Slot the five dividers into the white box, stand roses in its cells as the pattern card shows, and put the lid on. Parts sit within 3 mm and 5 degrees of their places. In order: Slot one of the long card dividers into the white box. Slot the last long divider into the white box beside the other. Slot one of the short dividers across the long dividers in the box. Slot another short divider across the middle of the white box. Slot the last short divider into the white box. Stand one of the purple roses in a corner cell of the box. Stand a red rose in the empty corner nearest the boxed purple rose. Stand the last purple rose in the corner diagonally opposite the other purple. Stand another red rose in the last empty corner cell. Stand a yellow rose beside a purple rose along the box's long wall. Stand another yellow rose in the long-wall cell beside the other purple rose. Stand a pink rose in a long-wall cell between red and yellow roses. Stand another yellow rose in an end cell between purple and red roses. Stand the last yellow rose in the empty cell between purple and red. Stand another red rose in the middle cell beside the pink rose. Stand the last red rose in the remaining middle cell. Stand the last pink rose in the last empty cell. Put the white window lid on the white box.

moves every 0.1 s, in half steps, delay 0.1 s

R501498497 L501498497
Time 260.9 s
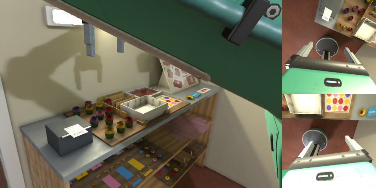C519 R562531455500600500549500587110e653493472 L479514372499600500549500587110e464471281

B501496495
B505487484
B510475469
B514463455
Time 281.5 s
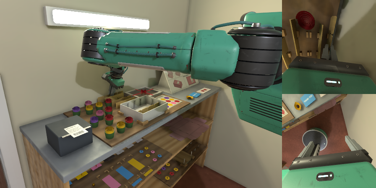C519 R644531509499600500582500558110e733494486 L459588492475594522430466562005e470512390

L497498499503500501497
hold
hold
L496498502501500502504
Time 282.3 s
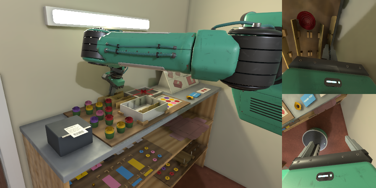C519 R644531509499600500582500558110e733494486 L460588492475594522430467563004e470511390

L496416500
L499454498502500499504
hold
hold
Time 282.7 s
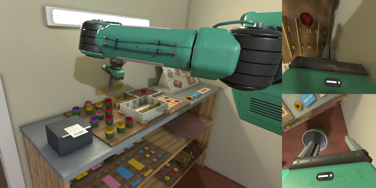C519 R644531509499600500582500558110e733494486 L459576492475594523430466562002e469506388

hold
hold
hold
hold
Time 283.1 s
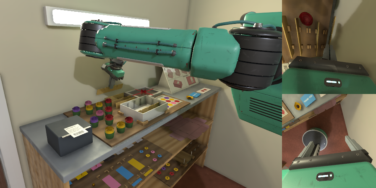C519 R644531509500600500582500558110e733494486 L459576492475594523430466562002e469506388

L507484491500500500490
L518474482
L544476460493500492500
L573486440488500486500e492482480
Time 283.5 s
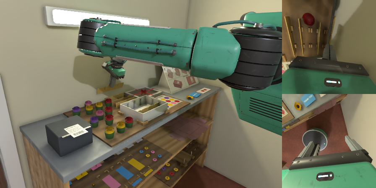C519 R644532509500600500582500558110e733494486 L462573490475594522429467563001e468504385

L586492430487500484500
L591498426485500485500
L590502424484500483500
L590500424484500483500
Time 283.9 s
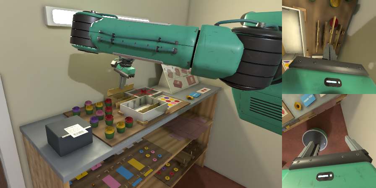C519 R644531509499600500582500558110e733494486 L484572473488599511426484566001e465501378

L588500425485500485500
L584500431488500486500e497496486
L565500448490498487500
L542498466492498490500
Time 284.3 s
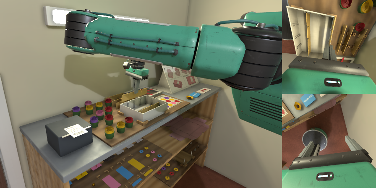C519 R644532509500600500582500558110e733494486 L500572460497600503425496566001e464501374

L520500481
hold
hold
hold
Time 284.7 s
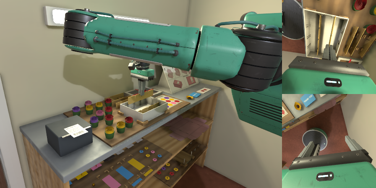C519 R644531509500600500582500558110e733494486 L504572457500600500425500566001e464501374

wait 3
L499504498
L500510496
L500516496
L498522496
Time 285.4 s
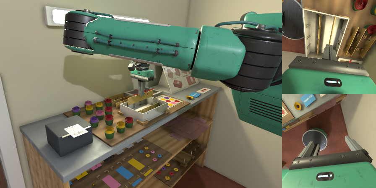C519 R644531509499600500582500558110e733494486 L504575457500600500425500566001e464502374

L499530498
L501536497
L501540497
L499538498
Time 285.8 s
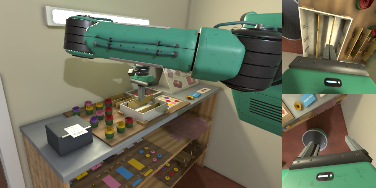C519 R644531509499600500582500558110e733494486 L503582457500600500425500566001e464506375

L501530497
L501518497
L501508497
hold
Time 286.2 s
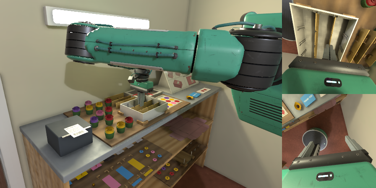C519 R644531509499600500582500558110e733494486 L504587457500600500425500566001e464509376

hold
L499504498500500500513
hold
hold
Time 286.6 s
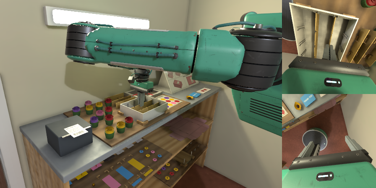C519 R644532509499600500582500558110e733494486 L503588457500600500425500566014e464509376

hold
L501494497
L501482497
L499468498
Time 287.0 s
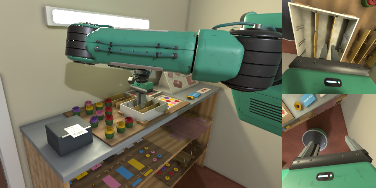C519 R644531509500600500582500558110e733494486 L504586457500600500425500566014e464508376

L494444500e501468497
L486428508
L461448527
L436482545
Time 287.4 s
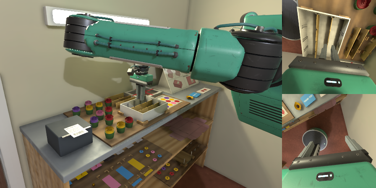C519 R644531509499600500582500558110e733495486 L501575459500600500425500566014e464502375

L426508552
L429516548
L447512535
L468506522
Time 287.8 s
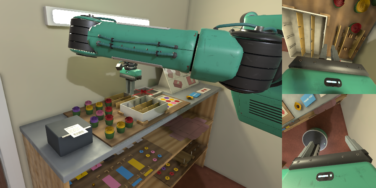C519 R644532509500600500582500558110e733495486 L485577470500600499425501566014e466505381

L484502509
hold
hold
hold
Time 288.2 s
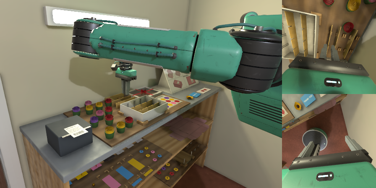C519 R644531509499600500582500558110e733495486 L483577472500600500425500566014e466506381

hold
L501510497
L501524497
L501536497
L501542497e502518510
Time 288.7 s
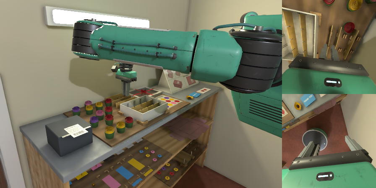C519 R644531509499600500582500558110e733495486 L483581472500600500425500566014e467508382

L501538497e502512510
L501530497
L501516497
hold
